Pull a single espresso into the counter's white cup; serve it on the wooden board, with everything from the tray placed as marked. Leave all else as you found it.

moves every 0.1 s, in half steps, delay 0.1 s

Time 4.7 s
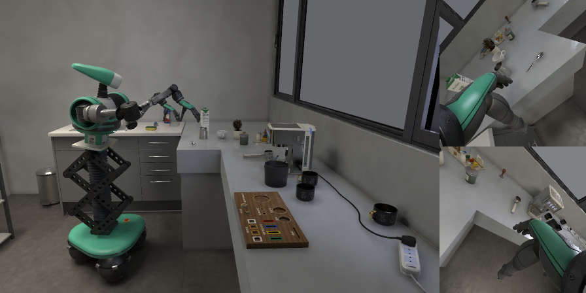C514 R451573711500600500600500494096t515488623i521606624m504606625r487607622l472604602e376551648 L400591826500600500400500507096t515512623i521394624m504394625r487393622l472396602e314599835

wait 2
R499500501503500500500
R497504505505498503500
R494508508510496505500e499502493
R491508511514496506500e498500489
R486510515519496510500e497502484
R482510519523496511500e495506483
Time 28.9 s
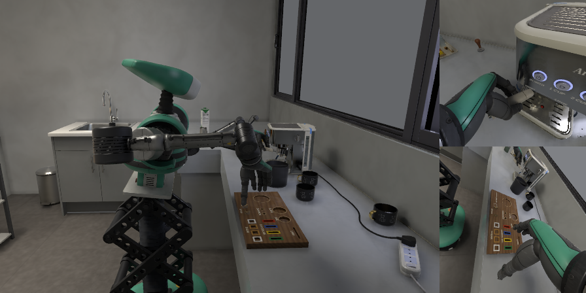C514 R525585449500600500541500591096t515488623i521606624m504606625r487607622l472604602e435541421 L569605660536583458429495429015t520471625i523439626m506443624r490457556l478458550e457602656

L499498499501500501500
L496500498504500504500t497467486e500490508
L480500502
L461500508503500500500
L448500511
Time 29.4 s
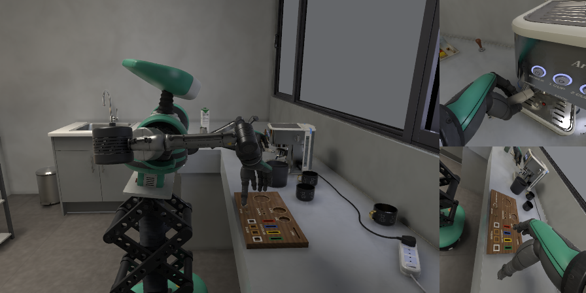C514 R525585449500600500541500591096t515488623i521606624m504606625r487607622l472604602e435541421 L565606661534586461430496429015t519471625i523439626m507442624r490457556l478458550e453601658

L445500514499500499500t496467486m499507497
L448500514
L453500513
L463498509
L471500507499500499500
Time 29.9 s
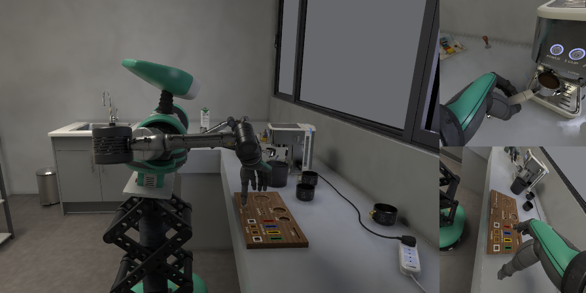C514 R525585449500600500541500591096t515488623i521606624m504606625r487607622l472604602e435541421 L553607664534585461430496429016t517471625i522439626m506442624r490457556l478458551e442603658

L483498505
L493498501
hold
Lt497467486i498520492
hold
hold
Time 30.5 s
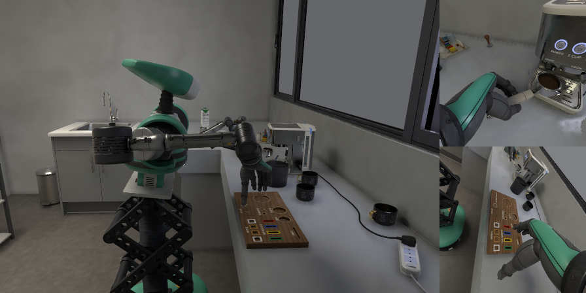C514 R525585449500600500541500591096t515488623i521606624m504606625r487607622l472604602e435541421 L551607665535585461430496429016t516471625i523439626m506442624r490457556l478458551e440603658

L489498499497500497500
L479500500496500496500
L467502500497500494500
L462502499498502491500
L458504498498502491500
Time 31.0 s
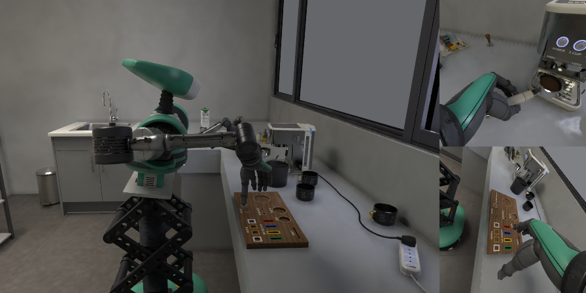C514 R525585449500600500541500591096t515488623i521606624m504606625r487607622l472604602e435541421 L547608665536584460430496429016t514472625i524440626m506442624r490457556l478458551e436605656

L456504499498500491500
L457504500496500493500
L457508500496500493500
L460512501496500493500
L463518501496500493500
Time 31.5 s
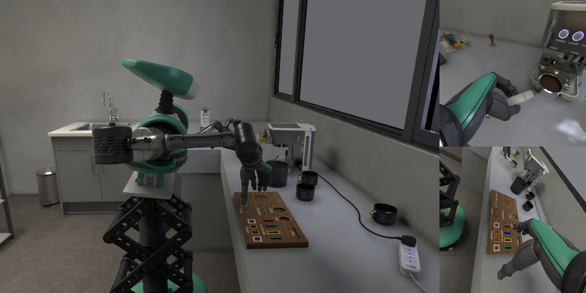C514 R525585449500600500541500591096t515488623i521606624m504606625r487607622l472604602e435541421 L536609664542581458429500430016t514472625i524440626m506442624r490457556l478458551e425611649

L469522498497500494500
L475526499499500496500
L480530499499500496500
L484532501
L490532501497500497500
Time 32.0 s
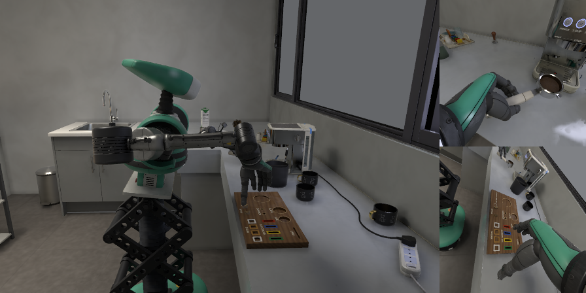C514 R525585449500600500541500591096t515488623i521606624m504606625r487607622l472604602e435541421 L529616664545578457429502429016t514472625i524440626m506442624r490457556l478458551e417615641

L494532500
L497528500
L499524499
L499514499t501466486m500507497
hold
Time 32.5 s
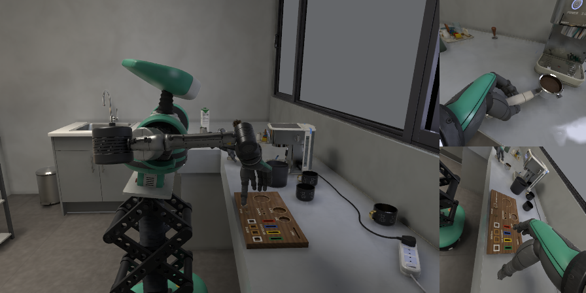C514 R525585449500600500541500591096t515488623i521606624m504606625r487607622l472604602e435541421 L528625664546578457429502430016t514472625i524440626m506442624r490457556l478458551e414617636

hold
L500496500
hold
L500500500
L500504500
L500506500
L499508501
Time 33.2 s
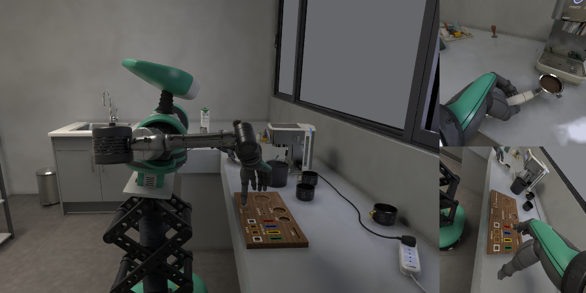C514 R525585449500600500541500591096t515488623i521606624m504606625r487607622l472604602e435541421 L528626664546578457429502430016t514472625i524440626m506442625r490457556l478458551e414617636

L499508501
L500508500t502466486
L500506500
L499508499
L500498500
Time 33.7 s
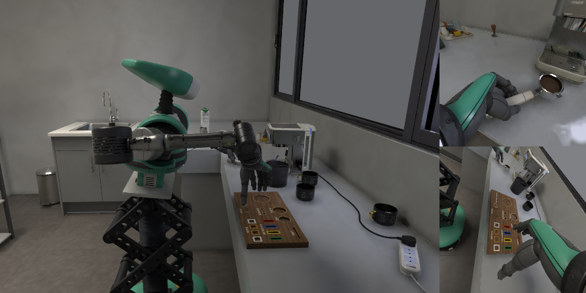C514 R525585449500600500541500591096t515488623i521606624m504606625r487607622l472604602e435541421 L528628664546578457429503429016t514472625i524440626m507442624r490457556l478458551e414617635

hold
hold
hold
Lt503466486m499506498
hold
L500500500500500500500t502472490i497516494m500505498
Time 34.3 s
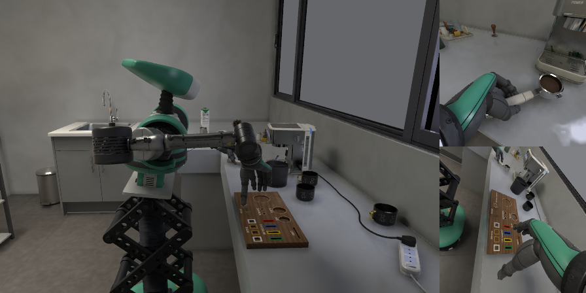C514 R525585449500600500541500591096t515488623i521606624m504606625r487607622l472604602e435541421 L528627664546578457429502429016t514472625i524440626m506442625r490457556l478458551e414617636

Lt500489497i499506498m500502499
Lt500501500i500499500m500499500
Lt500501500
Lt500501500i500498500m500498500
Lt500501500i500498500m500497500
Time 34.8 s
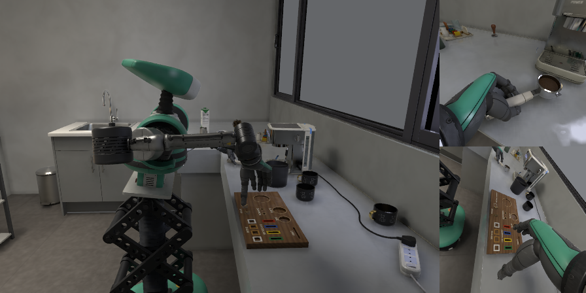C514 R525585449500600500541500591096t515488623i521606624m504606625r487607622l472604602e435541421 L528628664546578457429502429020t514475625i524438626m506441625r490457556l478458551e414617636

Lt500503499i500494499m500494500r500500501l500500501
Lt501507499i500489500m500486501r500502504l501502503
Lt501508499i500488499m500482500r500501503l501502505
Lt501504500i500492500m500483500r500502506l501503504
Lm500488500r500501505l500501505
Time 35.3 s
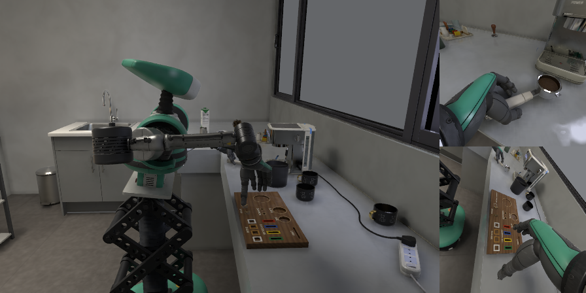C514 R525585449500600500541500591096t515488623i521606624m504606625r487607622l472604602e435541421 L528628664546578457429502429044t515483624i524426625m506422625r490459560l479460555e414617636

Lm500500501r500500504
L499498499m500505501r500500502l500500503
L499484499m500506501r500500502
L500468500501500501500m500504500
L501460499505496506500r500500502l500500501
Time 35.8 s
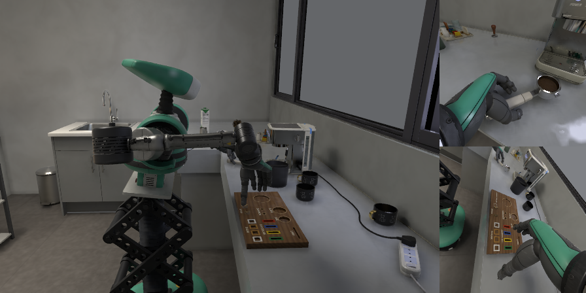C514 R525585449500600500541500591096t515488623i521606624m504606625r487607622l472604602e435541421 L528625664545578457429502429043t515482624i524425625m506424626r490460565l479461559e414617637

L502462496509492513500
L502472493516488521500
L502482493518486524500
L502488496518484527500
L502492496518486527500
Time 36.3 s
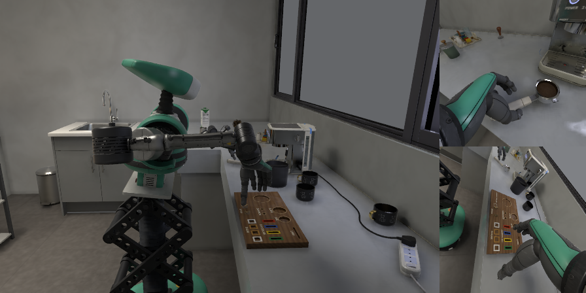C514 R525585449500600500541500591096t515488623i521606624m504606625r487607622l472604602e435541421 L528619664535590472437500422043t515482624i524425625m506425625r490459566l478461560e419613645

L502500496516488521500
L500510497512492513500
L499510499505496506500
hold
L500502500
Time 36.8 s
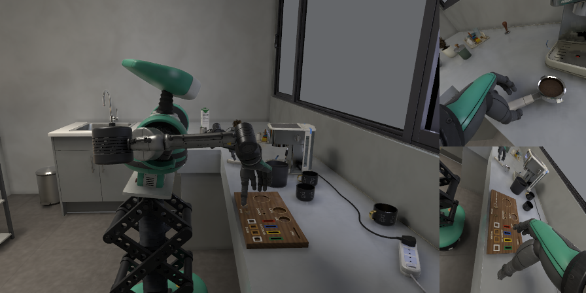C514 R525585449500600500541500591096t515488623i521606624m504606625r487607622l472604602e435541421 L527620664526595482443501418043t515482624i524425625m506425625r490459566l478461560e422610649

hold
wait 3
L500502500
hold
hold
hold
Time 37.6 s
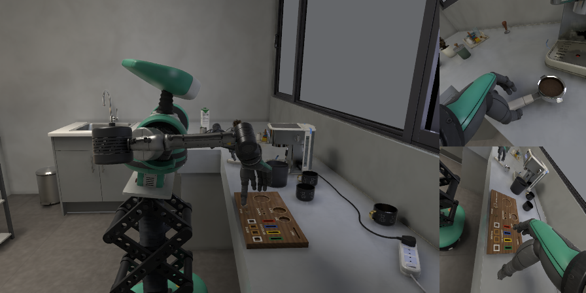C514 R525585449500600500541500591096t515488623i521606624m504606625r487607622l472604602e435541421 L528620664526595482442501418043t515482624i524425625m506425625r490459566l478461560e422611649

L499500499
L499504499
L497508500
L499510501499502501500
L499510501
L499510501
L499510501
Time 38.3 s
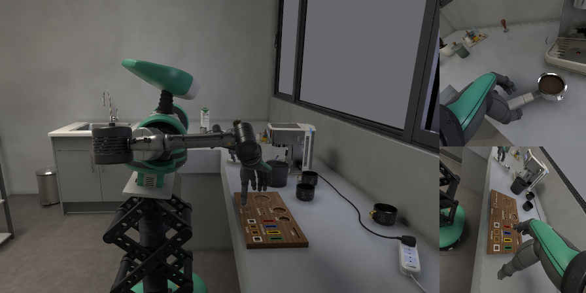C514 R525585449500600500541500591096t515488623i521606624m504606625r487607622l472604602e435541421 L527623664526595481442500419043t515482624i524425625m506425625r490459566l478461560e421611648

L500508500
L500508500
L497510500
L497510500
L500508500
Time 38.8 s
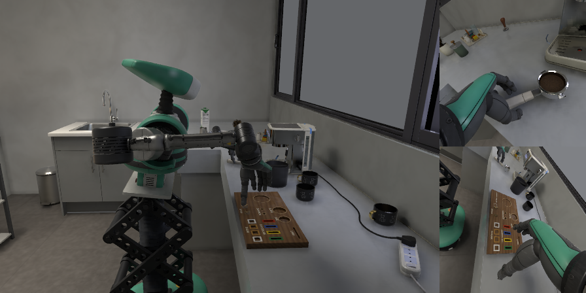C514 R525585449500600500541500591096t515488623i521606624m504606625r487607622l472604602e435541421 L527625664526595481442500419043t515482624i524425625m506425625r490459566l478461560e420611647

L500508500
L500508500
L499510501
L499508501e496496504
L500508500e496496504
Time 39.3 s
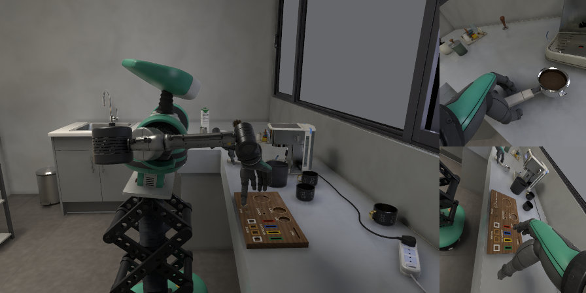C514 R525585449500600500541500591096t515488623i521606624m504606625r487607622l472604602e435541421 L527628664526595481442500419043t515482624i524425625m506425625r490459566l478461560e419612646

L500500500e501502499
Le503504495
Lm500499500
hold
hold
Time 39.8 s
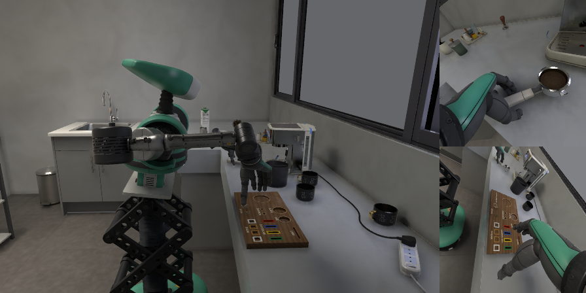C514 R525585449500600500541500591096t515488623i521606624m504606625r487607622l472604602e435541421 L527628664526595481442500419043t515482624i524425625m506425625r490459566l478461560e419612646

hold
Lt500497500i500504500m500503501
Lt500495500i500505500m500504500
Lt500495500i500505500m500505500
Lt500495500i500505500m500505500
Lt500496500i500505500m500505500
Lt500496500i500505500m500505500
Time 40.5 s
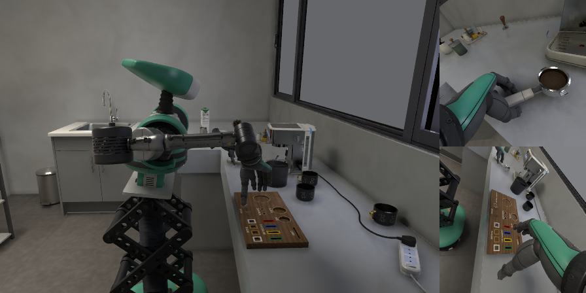C514 R525585449500600500541500591096t515488623i521606624m504606625r487607622l472604602e435541421 L527628664526595481442500419029t515476625i524432626m506431625r490459566l478461560e419612646

Lt500495500i500506500m500505500
Lt500495500i500506500m500505500
Lt500495500i500506500m500505500
Lt499500500i500500499m500505500
Lt500498499i500503499m500501500
Lt501485495i499508497m499505497r500500498l500500498
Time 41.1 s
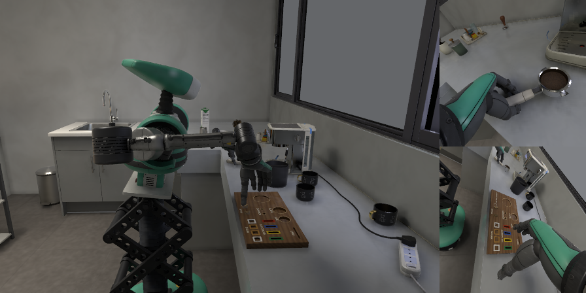C514 R525585449500600500541500591096t515488623i521606624m504606625r487607622l472604602e435541421 L527628664526595481442500419021t515473625i524438625m507437626r490459566l478461560e419612646

Lt503472490i498514496m499510495r500500497l501500497
Lt504466486i497517494m499514493
L500498500t504468487r500500497l501499497
Lr500500497
Ll501500498
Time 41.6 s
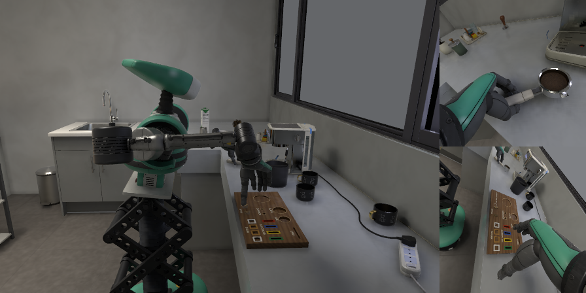C514 R525585449500600500541500591096t515488623i521606624m504606625r487607622l472604602e435541421 L527628664526595481442500419017t514470624i524439625m506438625r490460562l479461556e419612646

Lr500500497l500500498
L500496500
L500490500497500497500m499515493r499500497l500500498
L499480501496500493500
L497470503492500488500t506469487r500499498l500499498
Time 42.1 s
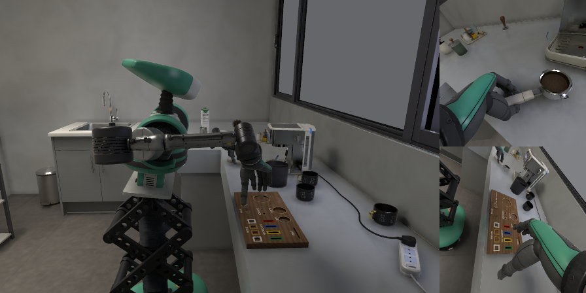C514 R525585449500600500541500591096t515488623i521606624m504606625r487607622l472604602e435541421 L527626664528594480442500419016t514470624i524439625m506438625r490460558l479460553e419612646

L499462501488500484500
L499456501487500482500t505473490i497516494m500512495
L503452503487502482500t506471488i497517493m500513494r499499499l500499499
L511452503487504482500t506469487i496518493
L524458503488506487500r499499499
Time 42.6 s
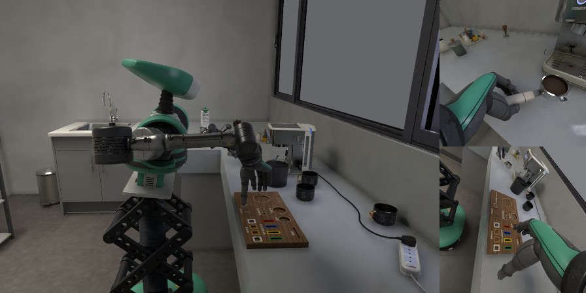C514 R525585449500600500541500591096t515488623i521606624m504606625r487607622l472604602e435541421 L528615664540586470440500420016t514470624i524439626m506439625r490458557l478459551e419614643

L540468502491510492500r500498499l500499500
L551476503495514497500
L555482505496514498500
L555484505497514500500
L554484503497514500500
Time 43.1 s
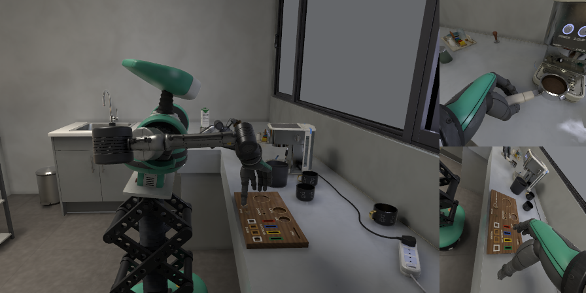C514 R525585449500600500541500591096t515488623i521606624m504606625r487607622l472604602e435541421 L540610664538584461432497427016t514469624i523439626m506438625r490457556l478458550e431610651

L549484501497514500500
L541486501497510500500
L530490503497508500500
L514494501
L503496500
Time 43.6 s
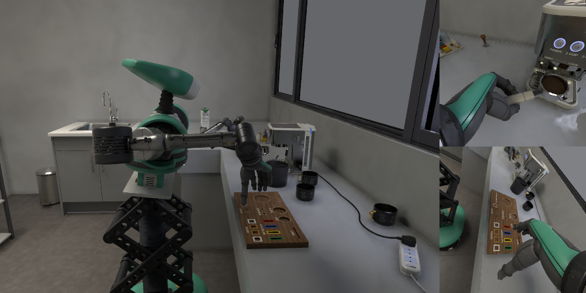C514 R525585449500600500541500591096t515488623i521606624m504606625r487607622l472604602e435541421 L550607664533583456425495434016t514469624i523438626m506438625r490457556l478458550e440606656

hold
hold
hold
L501496499
L510498496501498499500
L522498494503496497500e511492506
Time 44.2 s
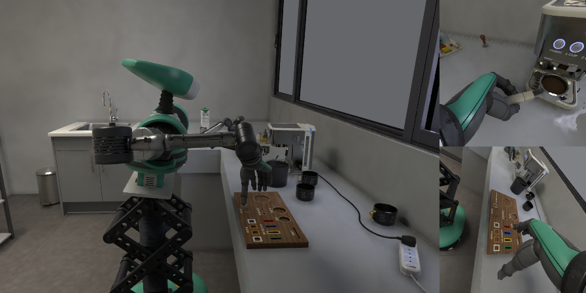C514 R525585449500600500541500591096t515488623i521606624m504606625r487607622l472604602e435541421 L550607664534583456425495433016t514469624i523439626m506438625r490457556l478458550e440606656

L533498489503494497500
L542498487500494497500
L546498486
L547498487
L546496488499498496500
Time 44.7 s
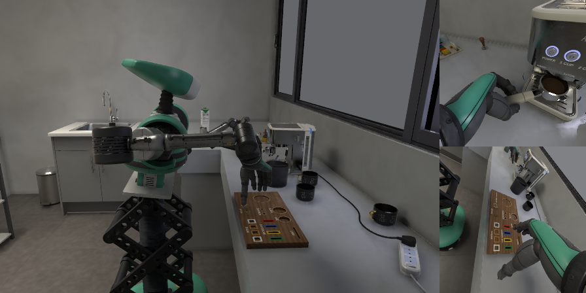C514 R525585449500600500541500591096t515488623i521606624m504606625r487607622l472604602e435541421 L559607662536584459428497431016t514469624i523438626m506438625r490457556l478458550e446604657

L543496491
L533490492
L523484496
L510486496
hold
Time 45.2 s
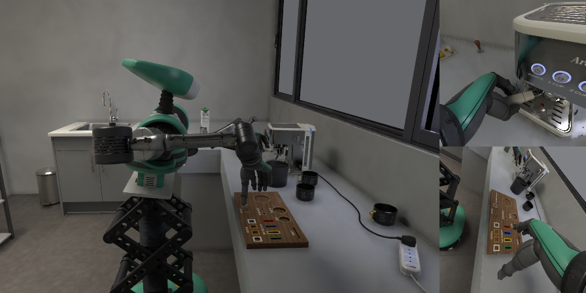C514 R525585449500600500541500591096t515488623i521606624m504606625r487607622l472604602e435541421 L569606660537583459429498430016t514469624i523438626m506438625r490457556l478458550e456603656

hold
hold
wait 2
L500492500497500500500
L500488500
L500486500
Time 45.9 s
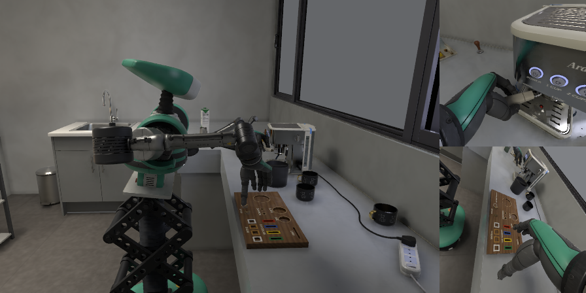C514 R525585449500600500541500591096t515488623i521606624m504606625r487607622l472604602e435541421 L569605659537583459429497430016t514469624i523438626m506438625r490457556l478458550e457602656

L499488499
L500488497500500500500
L500488497501500501500t507470488
L501486499504500502500
L500486500505500503500
